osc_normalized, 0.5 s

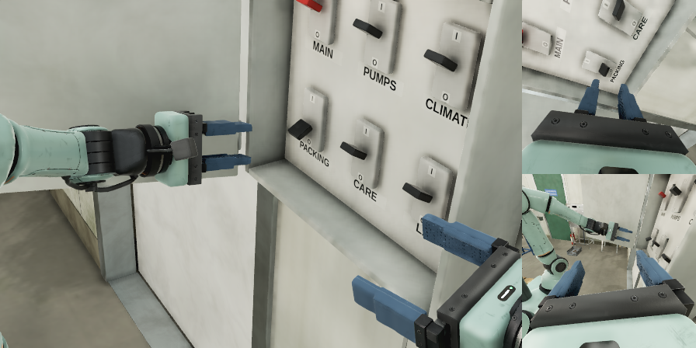R 316 -78 1272, -18 98 -7, 95 19 24, 94. L 362 303 1212, 99 -1 -16, -15 -25 -96, 36. Camera -78 -437 1653, 47 73 -49, 85 -53 3

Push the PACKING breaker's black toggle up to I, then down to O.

[0.000, 0.000, 0.000, 0.000, 0.000, 0.000, -1.00, 0.160, 0.004, -0.014, 0.253, 0.015, -0.025, 0.24]
